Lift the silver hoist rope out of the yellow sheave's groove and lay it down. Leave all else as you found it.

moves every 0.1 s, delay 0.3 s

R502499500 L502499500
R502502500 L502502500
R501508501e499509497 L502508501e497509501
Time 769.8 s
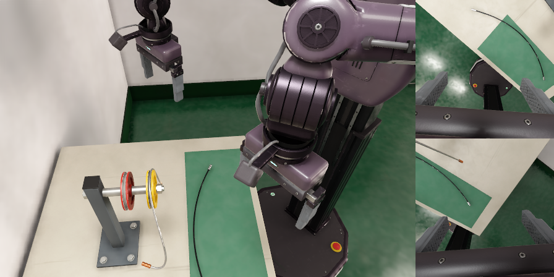C547 R471622404500600500433500575110e495527473 L525616321500600500433500575110e599540313

R501516501e499518497 L501516501e497518501
R501522500e499522497 L501522500e497523500
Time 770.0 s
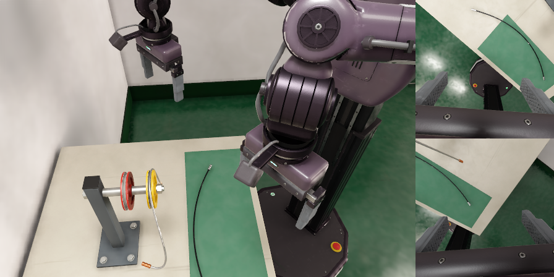C547 R471623404500600500433500575110e495527473 L525616321500600500433500575110e599540313

R501525500e497523496 L501526500e497524499
R501523501e498522496 L502524500e498523499
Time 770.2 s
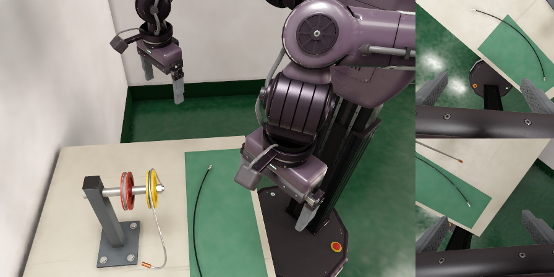C547 R471627404500600500433500575110e495531473 L525620321500600500433500575110e599544313

R502521500e499521497 L502521500e498522500
R502519500e499520497 L502519501e498521501
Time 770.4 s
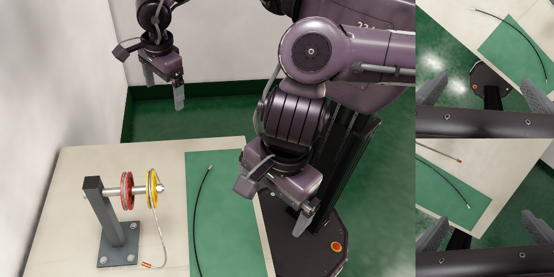C547 R471632404500600500433500575110e494536473 L525626321500600500433500575110e598549313

R502518501e499520497 L502519501e498521501
R501517501e500519497 L501517501e498520501
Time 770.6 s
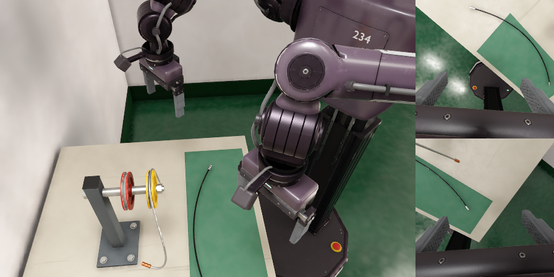C547 R471637404500600500433500575110e494541473 L525631321500600500433500575110e599554313

R501512500e501517498 L501512500e498517502
L501505500
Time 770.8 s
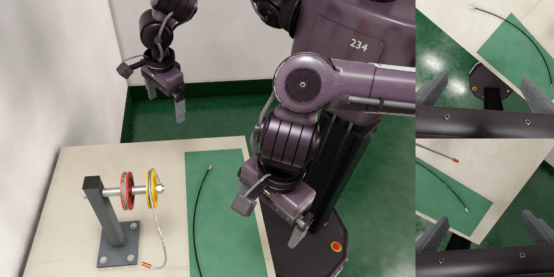C547 R471642404500600500433500575110e494545473 L525635321500600500433500575110e599559313

hold
hold
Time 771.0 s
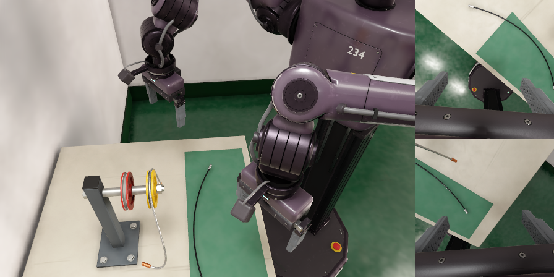C547 R471645404500600500433500575110e495549473 L525638321500600500433500575110e599562313

R502501501
hold
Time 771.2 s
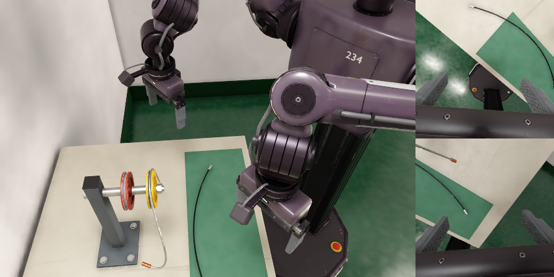C547 R471645404500600500433500575110e495549473 L525638321500600500433500575110e599563313

R501500500500500500496
R501499497498498502500
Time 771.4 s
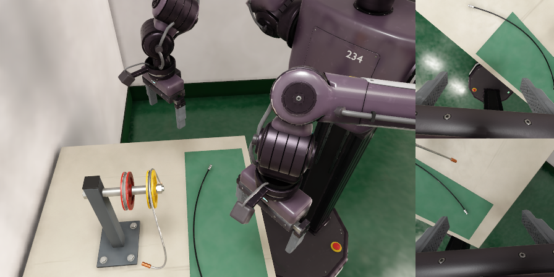C547 R471645404500600500433500575110e495549473 L525638321500600500433500575110e599563313

R501499494496496503484e495507503
R500498489494494505500e491512506
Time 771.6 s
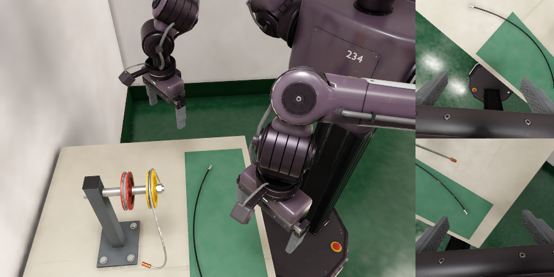C547 R471645404500600500433500575110e495549473 L525638321500600500433500575110e599563313

R500499485492492508481e491513508
R500499483491490509500e494510508
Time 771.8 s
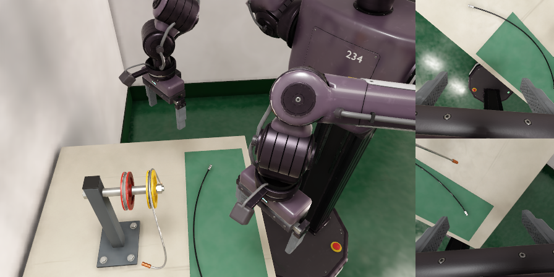C547 R471645403498600497431501573100e494551474 L525638321500600500433500575110e599563313

R500498482490490509489
R500497481490490509500
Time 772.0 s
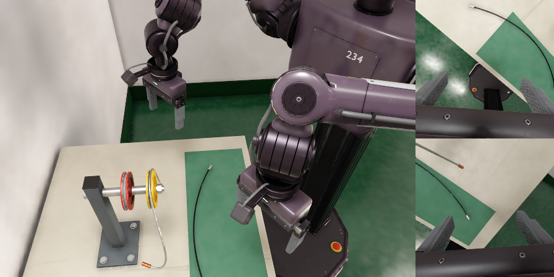C547 R471645399493599491427501568081e492554477 L525638321500600500433500575110e599563313

R500497481490490509491
R500497481490490509500
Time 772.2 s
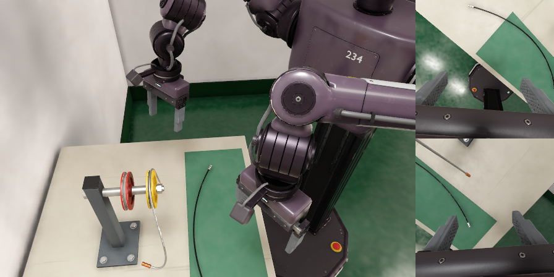C547 R471645395487598483422501562070e492555479 L525638321500600500433500575110e599563313

R500497482490490509493
R501497482490490509500
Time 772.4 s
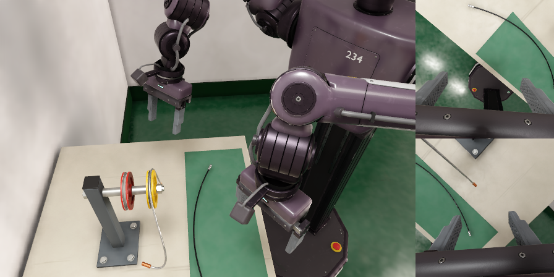C547 R470644391482595475417500556061e491556480 L525638321500600500433500575110e599563313

R501497482490490509495
R501498482490490509500
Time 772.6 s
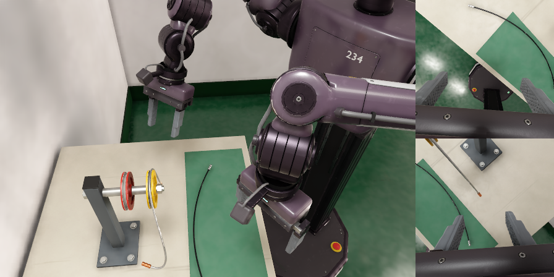C547 R470644387478592466413498550054e491558482 L525638321500600500433500575110e598563313

R501497481490489509495
R501497481490489509500
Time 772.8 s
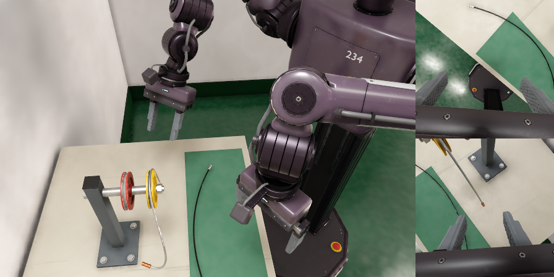C547 R470643383475587457410495543049e490559484 L525638321500600500433500575110e598563313

R501496482490490509497
R502496484491491508500
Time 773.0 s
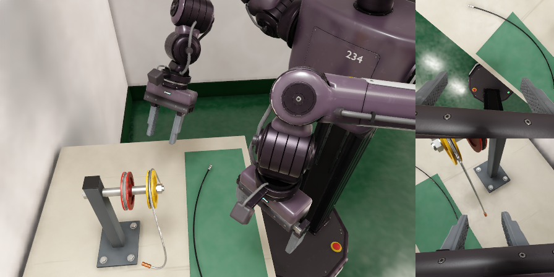C547 R470643378473582449407492536044e489562485 L525638321500600500433500575110e598563313

R502497486492492507500
R501498490494494505500
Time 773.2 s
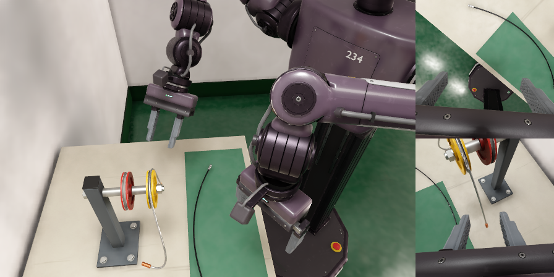C547 R470642374472576441405488529041e488564486 L525638321500600500433500575110e598563313

R501498494496496503500
R502498497
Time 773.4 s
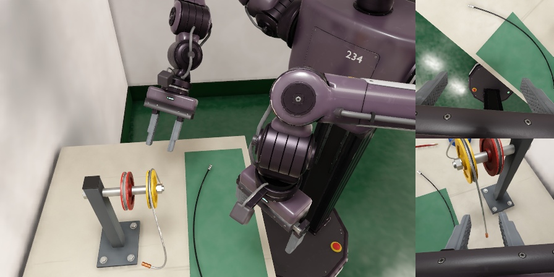C547 R470642371472571435404484524041e487566487 L525638321500600500433500575110e598563313

hold
hold
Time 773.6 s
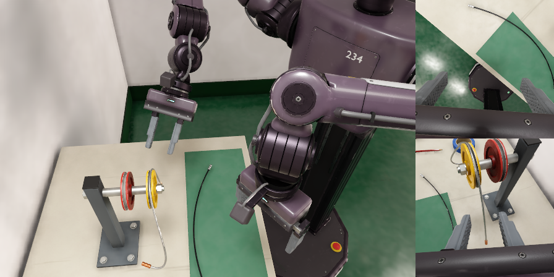C547 R470641369473568432404483521041e487568488 L525638321500600500433500575110e598563313

R501499500
hold
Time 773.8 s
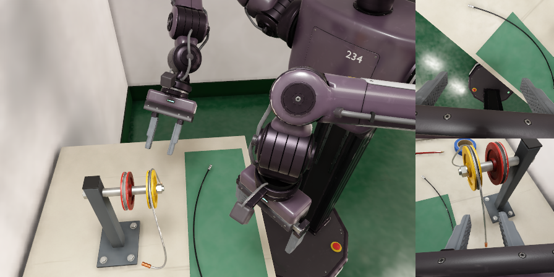C547 R470641369473568431404483521041e487568488 L525638321500600500433500575110e598563313

hold
R502499500
hold
R502499501
R502499501
hold
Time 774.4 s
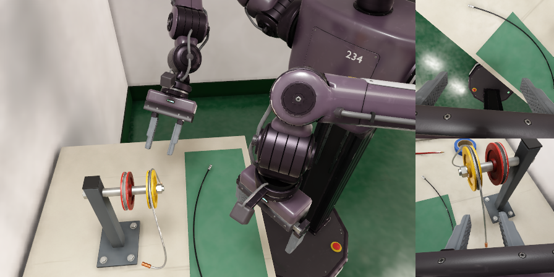C547 R470641369473568431404483521041e487568488 L525638321500600500433500575110e598563313

R501500499500500501494
R499504494
R497509488500500500489
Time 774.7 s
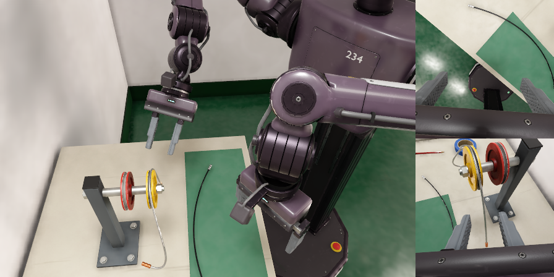C547 R470641369473568431404483521041e487568488 L525638321500600500433500575110e598563313

R496513485
R495514484499500500484
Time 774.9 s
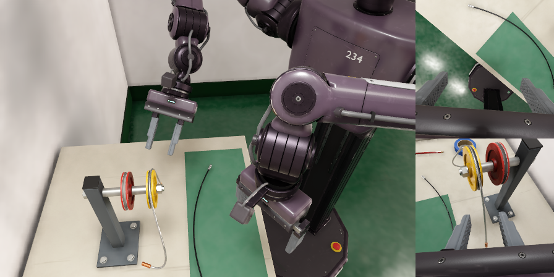C547 R470642368472567431404482521041e486567486 L525638321500600500433500575110e598563313

R495512485
R496510488500500500475 L502499501
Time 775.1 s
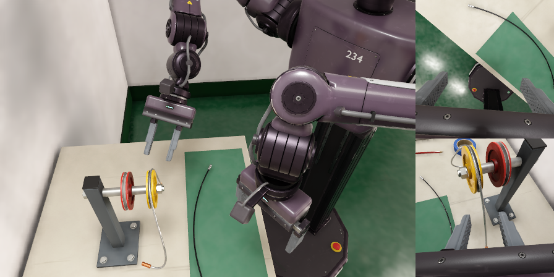C547 R469645365473568432404482521032e485566481 L525638321500600500433500575110e598563313

R498506492
R500503495
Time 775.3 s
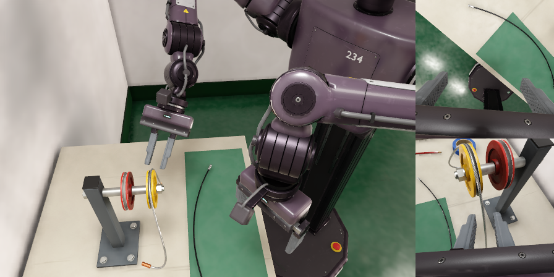C547 R467648361473567431404483521025e483566477 L525638321500600500433500575110e598563313

R501501498
hold
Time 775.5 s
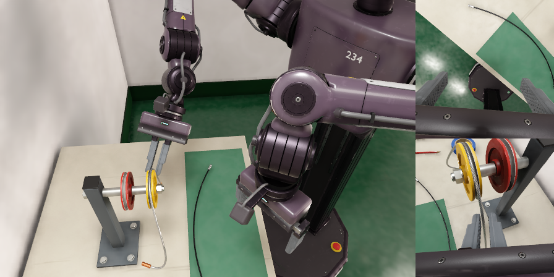C547 R466650359473567431404483521003e482566474 L525638321500600500433500575110e599563313

hold
R501499501
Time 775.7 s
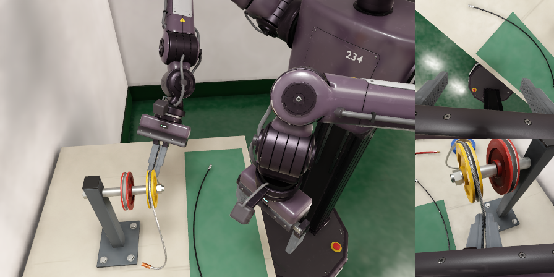C547 R466650358473567431404483521003e482566473 L525638321500600500433500575110e599563313

R501494501
R501487502
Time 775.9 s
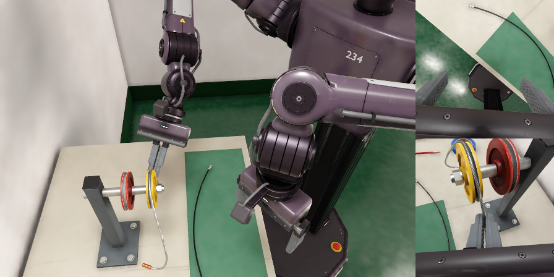C547 R466650358473567431404483521003e482566473 L525638321500600500433500575110e599563313

R501476503502500501500
R502467502503500501500
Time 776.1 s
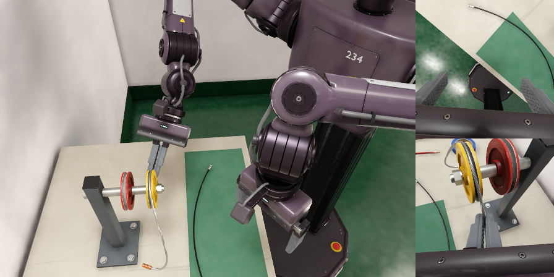C547 R466650358473567431404483521003e482566473 L525638321500600500433500575110e599563313

R506462498507500500500
R509464495512501500500e512475479
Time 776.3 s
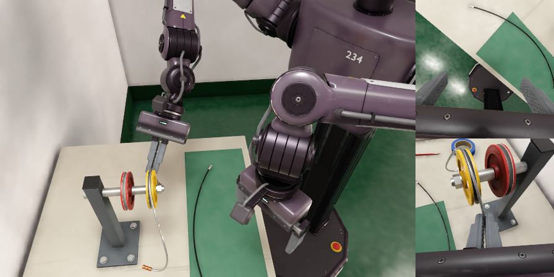C547 R466645359472568432404482521003e484564475 L525638321500600500433500575110e599563313

R513473492515502501500e510477467
R518484491516503500500e508482460
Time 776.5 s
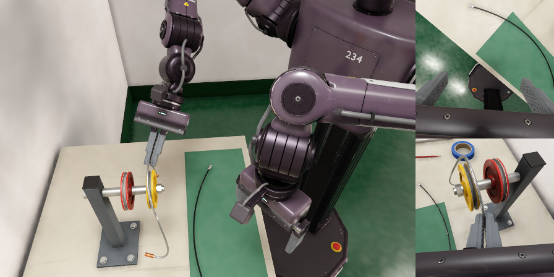C547 R467637359472571435404481520003e487560474 L525638322500600500433500575110e599563313

R525493496516503499500e504491461
R529499502515503499500e492509466
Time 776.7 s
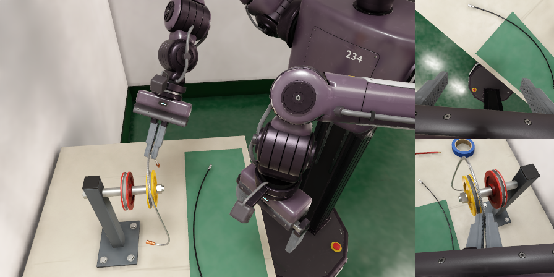C547 R469631357471577444404478519003e489554468 L525638322500600500433500575110e599563313

R524502505511502500500e484520473
R515502505506501500500e485520481
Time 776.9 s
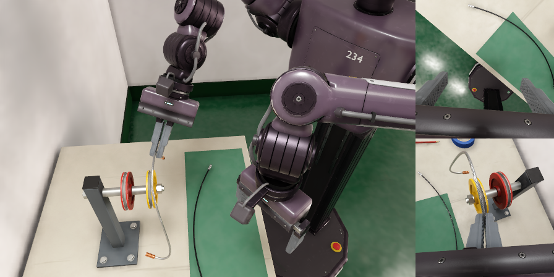C547 R474629356471584455405477519003e490552460 L525639321500600500433500575110e599563313

R507501503503501500500e492512490
hold
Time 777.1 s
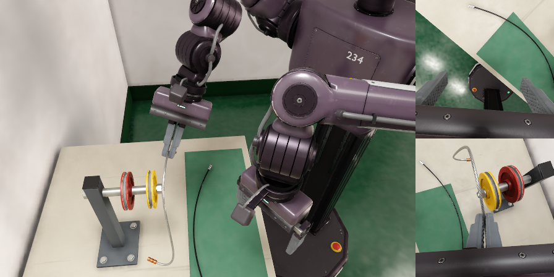C547 R480630357470588463405475518003e487556455 L525638321500600500433500575110e599563313

hold
hold
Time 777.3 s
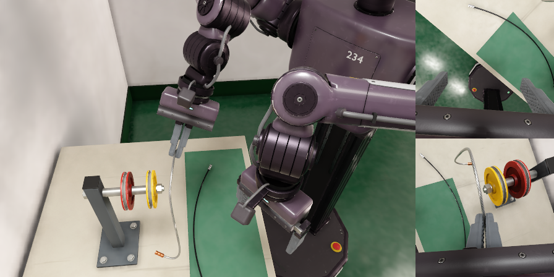C547 R481630357470589465405475518003e485559453 L525638321500600500433500575110e599563313

R501499501
hold
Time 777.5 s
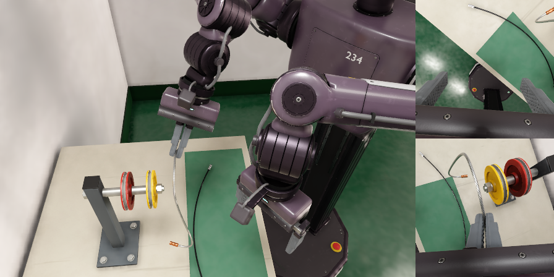C547 R481630357470589465405475518003e485559452 L525638321500600500433500575110e599563313

hold
hold
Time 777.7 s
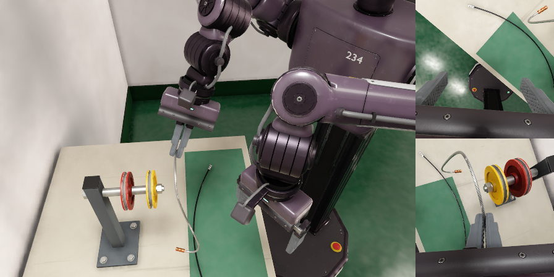C547 R481630357470589465405475518003e485559452 L525638321500600500433500575110e599563313

hold
hold
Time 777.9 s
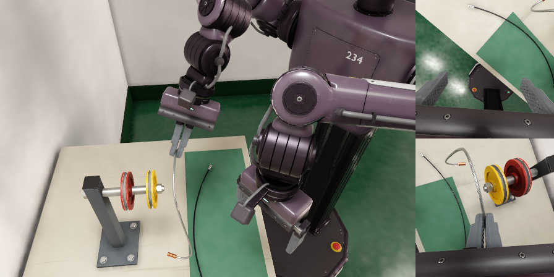C547 R481630357470589466405475518003e485559452 L525638321500600500433500575110e599563313

hold
hold
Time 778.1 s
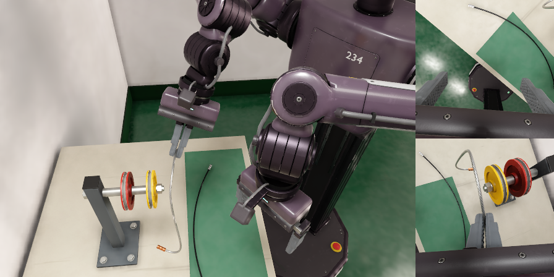C547 R481630357470589466405475518003e485559452 L525638321500600500433500575110e599563313

hold
hold
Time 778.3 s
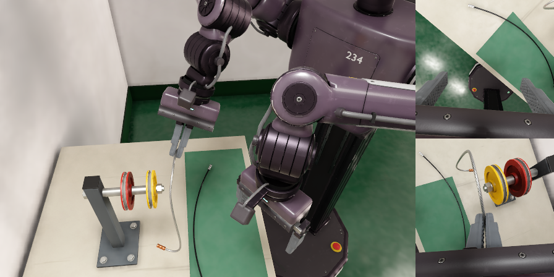C547 R481630357470589466405475518003e485559452 L525638321500600500433500575110e599563313

hold
hold
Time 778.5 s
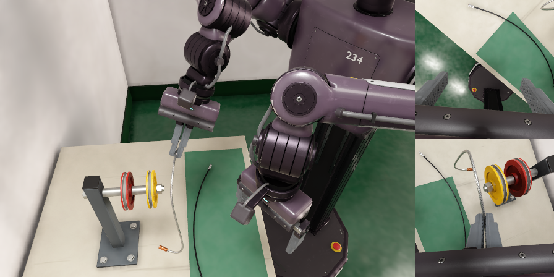C547 R481630357470589466405475518003e485559452 L525638321500600500433500575110e599563313

hold
hold
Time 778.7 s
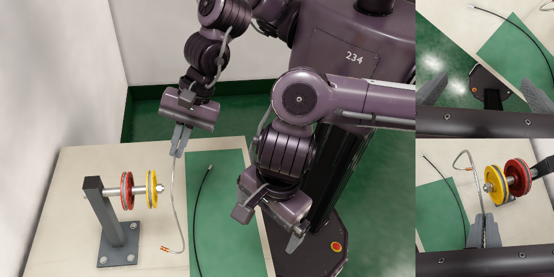C547 R481630357470589465405475518003e485559452 L525638321500600500433500575110e599563313

hold
hold
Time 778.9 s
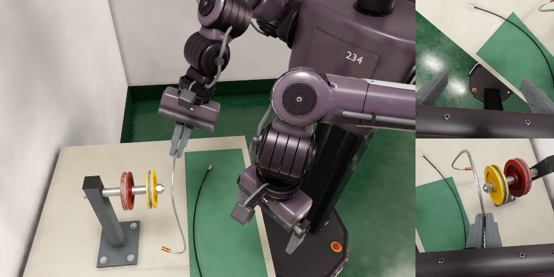C547 R481630357470589465405475518003e485559452 L525638321500600500433500575110e599563313

hold
R501502509501500500500
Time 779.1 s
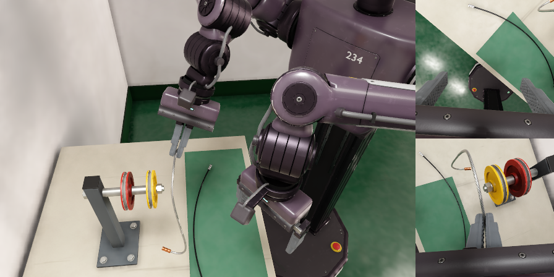C547 R481630357470589465405475518003e485559452 L525638321500600500433500575110e599563313

R500505518502500499500
R499509531504501498500e499500518
R497514541507502498500e501498522
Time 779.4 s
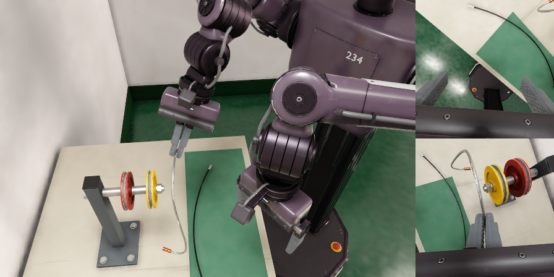C547 R481630358470589466405475518003e485559453 L525638321500600500433500575110e599563313

R493519543508501498500
R487524539509501498500
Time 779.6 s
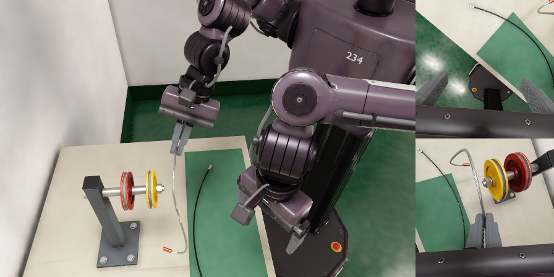C547 R481632362470590468405475518003e485559458 L525638321500600500433500575110e599563313

R479529531509500498500
R473533522509499498500
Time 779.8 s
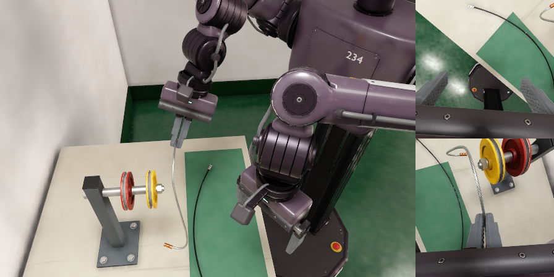C547 R480635372471592473405475518003e485560463 L525638321500600500433500575110e599563313

R470534515508497499500
R470534511507495500500
